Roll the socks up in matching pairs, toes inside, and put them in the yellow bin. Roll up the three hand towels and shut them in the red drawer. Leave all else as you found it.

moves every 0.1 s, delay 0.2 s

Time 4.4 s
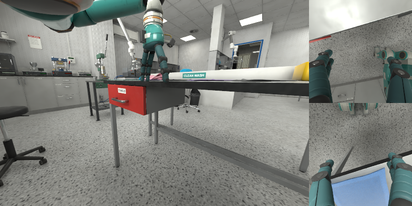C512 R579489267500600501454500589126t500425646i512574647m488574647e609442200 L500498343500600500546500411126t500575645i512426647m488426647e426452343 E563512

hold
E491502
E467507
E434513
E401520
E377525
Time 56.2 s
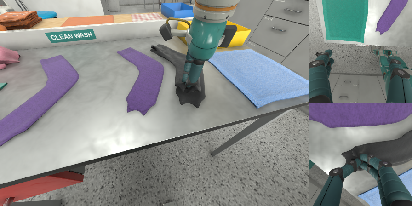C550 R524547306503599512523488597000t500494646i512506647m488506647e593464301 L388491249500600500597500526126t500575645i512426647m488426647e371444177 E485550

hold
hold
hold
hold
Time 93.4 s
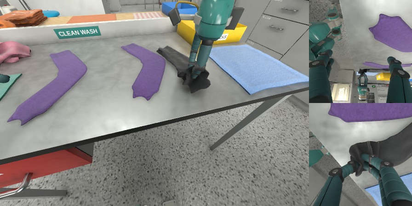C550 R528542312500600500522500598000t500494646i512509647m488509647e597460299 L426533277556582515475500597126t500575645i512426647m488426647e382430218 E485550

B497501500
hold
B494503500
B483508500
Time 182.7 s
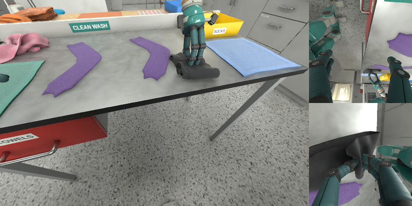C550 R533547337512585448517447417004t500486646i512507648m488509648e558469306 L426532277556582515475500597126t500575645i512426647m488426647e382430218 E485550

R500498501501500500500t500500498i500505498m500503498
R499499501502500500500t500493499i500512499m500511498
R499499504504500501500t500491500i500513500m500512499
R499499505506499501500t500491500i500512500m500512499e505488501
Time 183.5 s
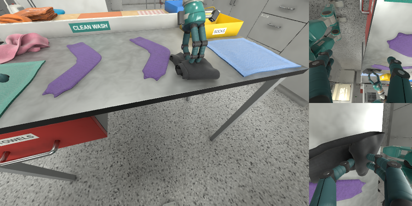C550 R533547340509591459519458411028t500477645i512522647m488522646e563463307 L426533277556582515475500597126t500575645i512426647m488426647e382430218 E485550

R499492506510500502500t500509497i500493498m500494498
R499489504509500502500t500499500i500500501m500500501
R500490502507500502500t500497501i500502501
R500492501505500501500m500503501e506486498
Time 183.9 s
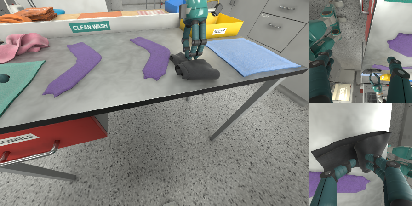C550 R532544343506596474520473406018t500483644i512518645m488518645e570455306 L426533277556582515475500597126t500575645i512426647m488426647e382430218 E485550

R500496501m500501500
hold
R500501500500500500500
hold
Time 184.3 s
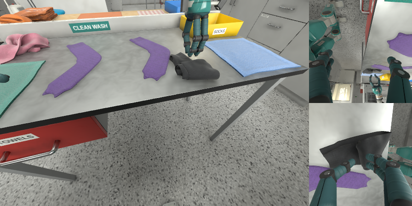C550 R532541343505598480521479404025t500479645i512520647m488521647e573450306 L426533277556582515475500597126t500575645i512426647m488426647e382430218 E485550

R500499499t500496500i500504500m500504500
R502499497502501500500t500490500i500509500m500509500
R504498494504502500500t500491500i500509500
R507497489505503501500
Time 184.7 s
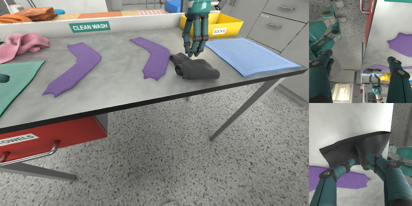C550 R532541343505598480520480404028t500477645i512522647m488522647e573450306 L426533277556582515475500597126t500575645i512426647m488426647e382430218 E485550

R508497486506504501500
R507498485507505501500
R506499485507505501500
R505499486507505501500e512484493
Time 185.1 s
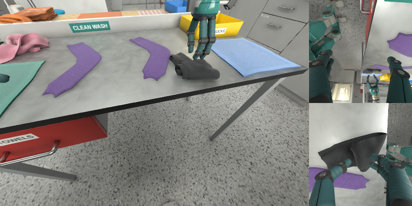C550 R534540339503599487516487402043t500469645i512530647m488529647e580444304 L426533277556582515475500597126t500575645i512426647m488426647e382430218 E485550

R505500487508505501500e509483493
R504501487510503501500e509485493
R504503486513502501500e511490494
R503506485515501501500e512496495
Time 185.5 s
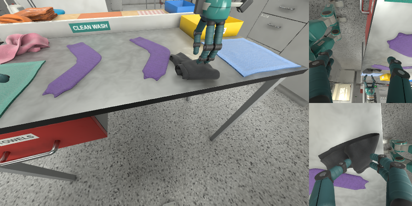C550 R537540332501600500508500400044t500469645i512530647m488530647e586437300 L426533277556582515475500597126t500575645i512426647m488426647e382430218 E485550

R501509486516500501500e512505497
R500510491515500501500e510512499
R500512494513500501500
R499514498508500501500
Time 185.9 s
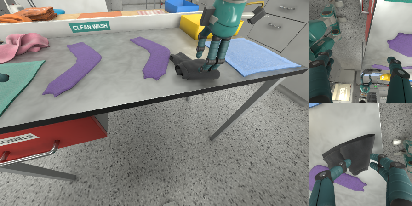C550 R538543326499597522507522403044t500469645i512530647m488530647e591435298 L426532277556582515475500597126t500575645i512426647m488426647e382430218 E485550

R499514501
R499512502
R500510502
hold
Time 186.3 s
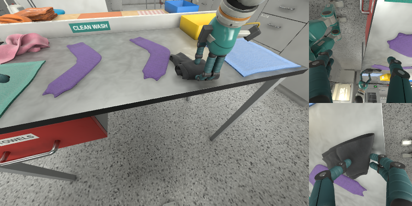C550 R537548325498595531507531405044t500469645i512530647m488530647e592441299 L426533277556582515475500597126t500575645i512426647m488426647e382430218 E485550

hold
hold
R500501500t500505500i500494500m500495500
hold
Rm500495500
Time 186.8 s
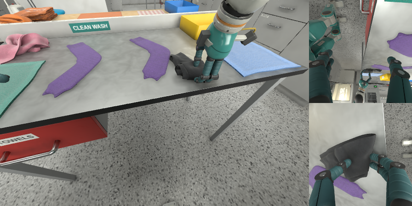C550 R537551326498595531507531405044t500469645i512530647m488530647e591443300 L426533277556582515475500597126t500575645i512426647m488426647e382430218 E485550

Rt500505500i500494500m500495500
Rt500505500i500494500m500495500
Rt500505500i500494500m500495500
Rt500505500i500494500m500495500
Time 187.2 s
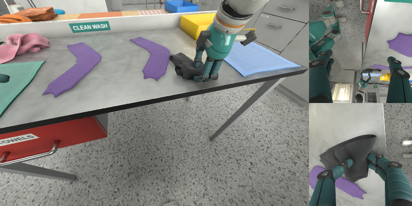C550 R537551326498595531507531405033t500474645i512524647m488525647e591443300 L426533277556582515475500597126t500575645i512426647m488426647e382430218 E485550

Rt500505500i500494500m500495500
Rt500505500i500494500m500495500
Rt500505500i500494500m500495500
Rt500506500i500494500m500495500
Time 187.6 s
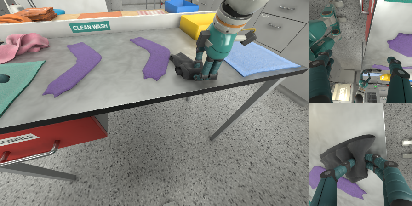C550 R537551326498595531507531405021t500479646i512517647m488518647e591443300 L426533277556582515475500597126t500575645i512426647m488426647e382430218 E485550

Rt500506500i500494500m500495500
Rt500506499i500493499m500494499
Rt500507499i500492499m500494500
Rt500503499i500492499m500494500
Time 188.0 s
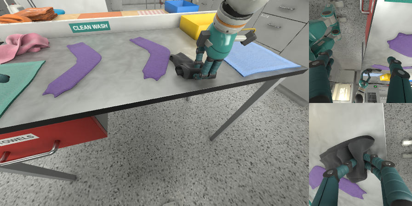C550 R537551326498595531507531405012t500483646i512512648m488514647e591443300 L426533277556582515475500597126t500575645i512426647m488426647e382430218 E485550

Rt500502499i500492499m500494500
Ri500491499m500493499
Rm500492499
Ri500493498m500492499
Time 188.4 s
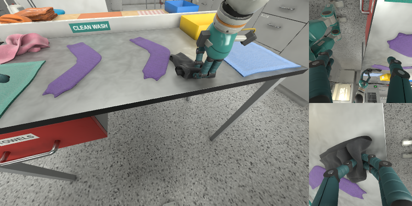C550 R537551326498595531507531405009t500483647i512508648m488510648e591443300 L426533277556582515475500597126t500575645i512426647m488426647e382430218 E485550

Rt500504499i500496498m500492499
Rt500507498i500493497m500495498
Rt500512496i500490496m500493496
Rt500517493i500487494m500490494
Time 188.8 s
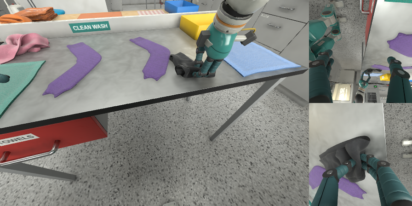C550 R537551326498595531507531405008t500481647i512505648m488506648e591443300 L426533277556582515475500597126t500575645i512426647m488426647e382430218 E485550

Ri500487494
R500501500t500516494
hold
R500502500
hold
R500502499
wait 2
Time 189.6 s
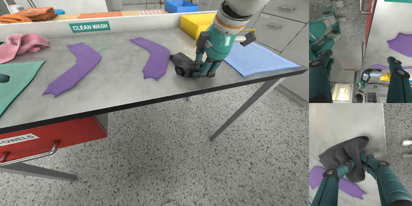C550 R537551326498595531507531405006t500482647i512504648m488506647e591443300 L426533277556582515475500597126t500575645i512426647m488426647e382430218 E485550

R500502500
hold
hold
hold
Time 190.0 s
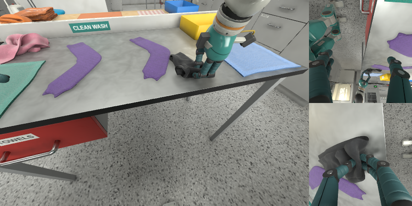C550 R537552326498595531507531405006t500482647i512504648m488506647e591444300 L426533277556582515475500597126t500575645i512426647m488426647e382430218 E485550

R500501502
R500501503
R500501503
hold
R500501502
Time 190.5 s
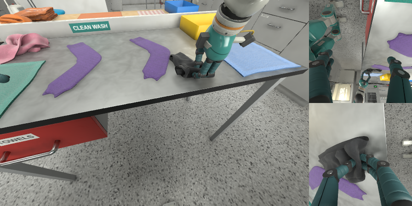C550 R537552326498595531507531405006t500482647i512504648m488506647e591444300 L426533277556582515475500597126t500575645i512426647m488426647e382430219 E485550

hold
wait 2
R501499500498500500500
R501496498495500500500
R501493496492500500500
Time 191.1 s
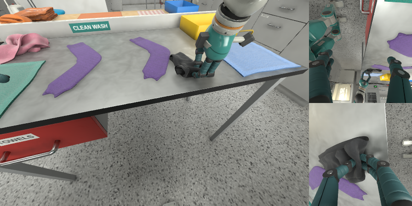C550 R537552327498595531507531405006t500482647i512504648m488506647e591444300 L426533277556582515475500597126t500575645i512426647m488426647e382430219 E485550

R501490494490500499500
R500488493489499499500
R500489492489498499500
R501489491490497499500
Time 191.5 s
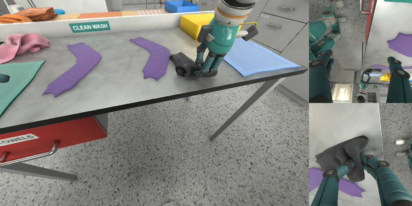C550 R538549325499598521507521403006t500482647i512504648m488506647e591440299 L426533277556582515475500597126t500575645i512426647m488426647e382430218 E485550

R502489489490495498500
R501490490490494498500
R500491492490494499500
R499493497488493498500
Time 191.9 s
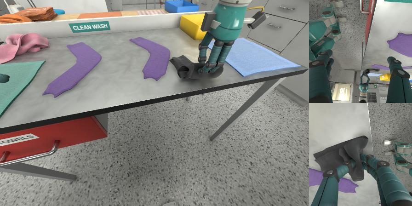C550 R538544320500600506512506401006t500482646i512504648m488506647e592437298 L426533277556582515475500597126t500575645i512426647m488426647e382430218 E485550

R499496502487493497500
R497498507485493496500
R496498510485493496500e479512510
R495499511487494497500e478512510
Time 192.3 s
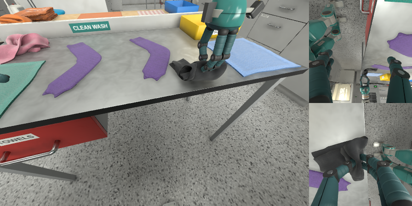C550 R538541319503599489522489403006t500483646i512505648m488506647e590438299 L426533277556582515475500597126t500575645i512426647m488426647e382430218 E485550

R496501511489496497500
R496504511492498498500
R496505512495499499500
R496507512496500499500
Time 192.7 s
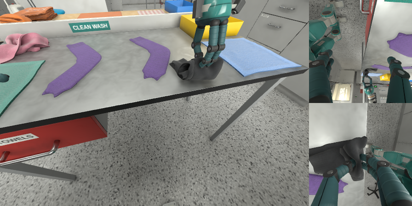C550 R537540323510595470529469410006t500483646i512505648m488506647e581444304 L426532277556582514475500597126t500575645i512426647m488426647e382430218 E485550

R496508511495500498500
R496508512494500497500
R496508512492500497500
R496507512491500497500
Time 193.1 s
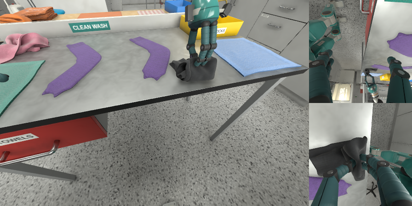C550 R535542328512592463529461412006t500483646i512505648m488506647e575451306 L426532277556582515475500597126t500575645i512426647m488426647e382430218 E485550

R496506511491500497500
R496505509493500498500
R498503506496500499500
R499501504
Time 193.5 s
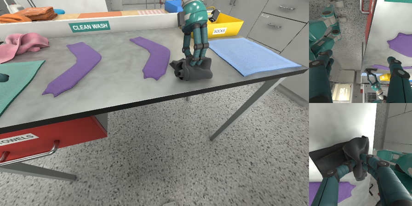C550 R533545333516586452527449418005t500483646i512505648m488506647e562462307 L426532277556582515475500597126t500575645i512426647m488426647e382430218 E485550

hold
hold
hold
R500500501501500500500
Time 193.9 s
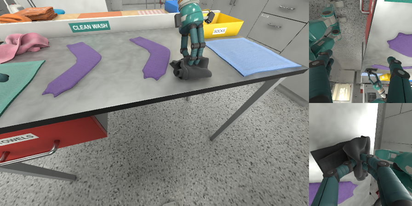C550 R532546335517584449526446420005t500483646i512505648m488507647e557467306 L426532277556582515475500597126t500575645i512426647m488426647e382430218 E485550

R500500503502500500500
R499501504503500501500
R498502505503500501500
R498502505503500501500
R498502505503500501500
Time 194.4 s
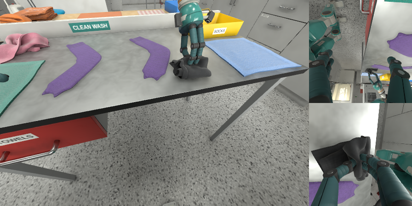C550 R532546336517585450526447419005t500483646i512505648m488507647e558466307 L426532277556582515475500597126t500575645i512426647m488426647e382430218 E485550

R499502505503500501500
R499502503502500501500
hold
R500500501
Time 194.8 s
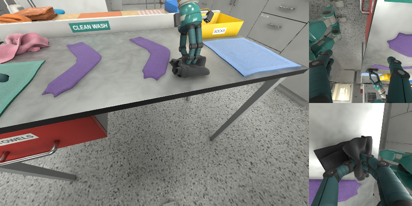C550 R531547338516588454527452417006t500483646i512505648m488507647e558466307 L426532277556582515475500597126t500575645i512426647m488426647e382430218 E485550

hold
hold
hold
R500500500501500500500t500512495i500490495m500492496
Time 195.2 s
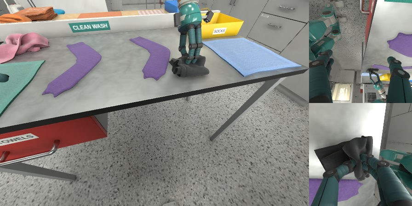C550 R531547339515588455527453416006t500483646i512505648m488507647e558466307 L426532277556582515475500597126t500575645i512426647m488426647e382430218 E485550

R499499500t500504497i500502497m500502498
R500498501501500501500t500496499i500514498m500512499e500494500
R500498502502500501500t500494499i500516498m500514499
R499498504504500501500t500493500i500516499m500514500
R498500505506500502500i500509500m500508500
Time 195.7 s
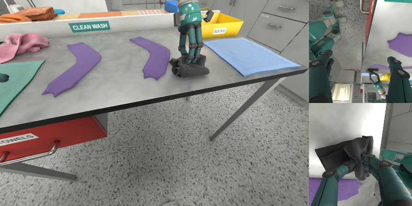C550 R531547339515589456527454416008t500483645i512507648m488509647e559465307 L426532277556582515475500597126t500575645i512426647m488426647e382430218 E485550

R498499507510500503500t500498500i500503500m500503500
R498498507512500504500
R498496507511500504500t500501500
R498495506509500503500t500503500i500499500m500498500
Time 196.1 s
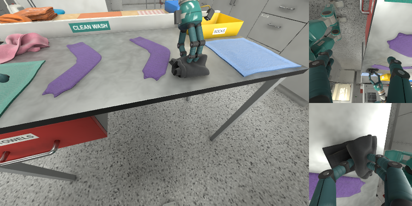C550 R531547341513592463529461413029t500476645i512523646m488523646e562460307 L426533277556582515475500597126t500575645i512426647m488426647e382430218 E485550

R499492505509500503500t500507498i500496499m500495499
R499489504509500503500t500511497i500492498m500491498
R499489502507500502500t500498500i500500501m500501500
R499492500504500501500t500495502
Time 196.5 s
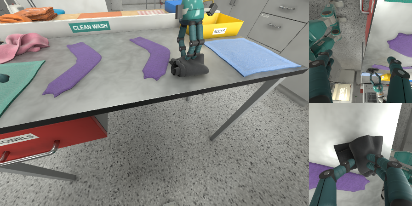C550 R530544344507598480530478407025t500479645i512522646m488521646e569453306 L426533277556582515475500597126t500575645i512426647m488426647e382430218 E485550

R500496500502500501500
hold
Ri500501500
Rt500499500
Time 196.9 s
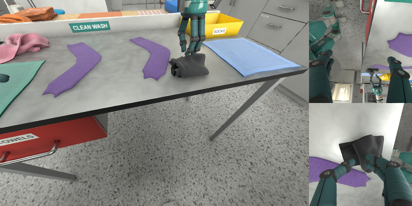C550 R529541345505599487531486406026t500478645i512521647m488521646e573449306 L426533277556582515475500597126t500575645i512426647m488426647e382430218 E485550

hold
hold
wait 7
R501499497501501500500t500498500i500503500m500503501e502493499
R502498493503501501500t500490500i500510500m500510501e506489497
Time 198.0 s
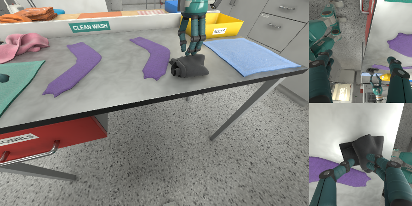C550 R529541345505599487531486406028t500477646i512522647m488522646e573449306 L426533277556582515475500597126t500575645i512426647m488426647e382430218 E485550

R503498489504502501500m500510500e512487496
R504497487505502501500e514486495
R505501485505502501500e514488495
R504497488506503502500e513486494
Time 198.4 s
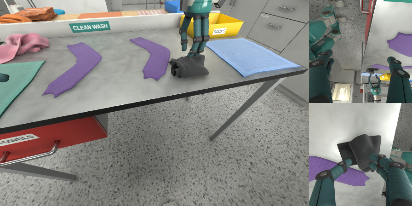C550 R530540342503600491529490405042t500470646i512529647m488529647e576445304 L426532277556582515475500597126t500575645i512426647m488426647e382430218 E485550

R504500488505503501500
R504501488505502501500
R503500489509501503500
R503501489513501504500
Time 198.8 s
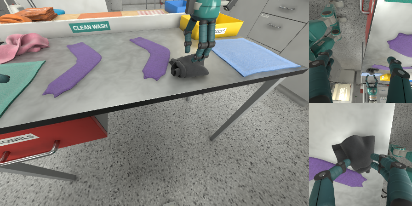C550 R532540335501600499525499403048t500467646i512532647m488532646e581439302 L426533277556582514475500597126t500575645i512426647m488426647e382430219 E485550

R504503488515500503500e512490493
R503505489515500503500e514498495
R502506491515500504500e514504497
R503508493515500504500
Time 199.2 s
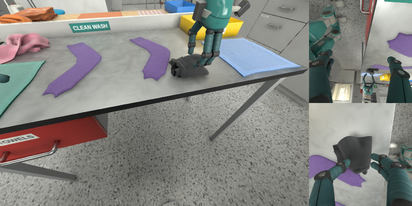C550 R533541331496598519524519405048t500467646i512532647m488532646e587435299 L426533277556582515475500597126t500575645i512426647m488426647e382430218 E485550

R501507496513500504500
R500508499510500503500
R500511500
R499513501
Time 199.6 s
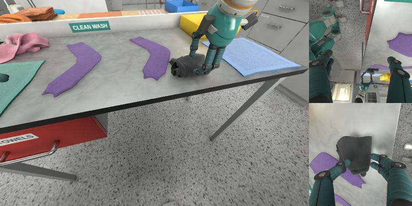C550 R534544328491592537523538410048t500467646i512532647m488532646e592437298 L426532277556582515475500597126t500575645i512426647m488426647e382430218 E485550

R499512502
R500509502
R500504501
R500502500
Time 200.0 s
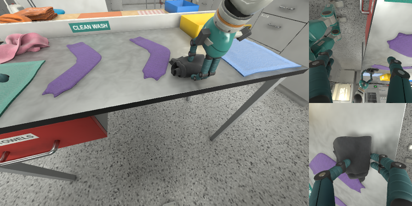C550 R534548328490591539522540411048t500467646i512532647m488532646e592442300 L426532277556582515475500597126t500575645i512426647m488426647e382430218 E485550

hold
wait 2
Rt500505500i500494500m500495500
R500501500
Rt500505500
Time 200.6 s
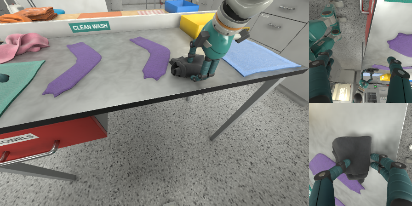C550 R534550329490591539522541411048t500467646i512532647m488532646e591443300 L426532277556582515475500597126t500575645i512426647m488426647e382430218 E485550

R500502500t500505500i500494500m500495500
Rt500505500i500494500m500495500
R500501499t500505500i500494500
R500501499t500506500i500494500m500495500
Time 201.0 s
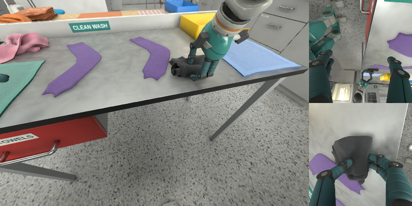C550 R534550329490591539523541411036t500473646i512525647m488526646e591444300 L426532277556582515475500597126t500575645i512426647m488426647e382430218 E485550

R500502499t500506500i500494500m500495500
Rt500506500i500494500
R500502500t500506500i500494500m500495500
Rt500506499i500494499m500495500
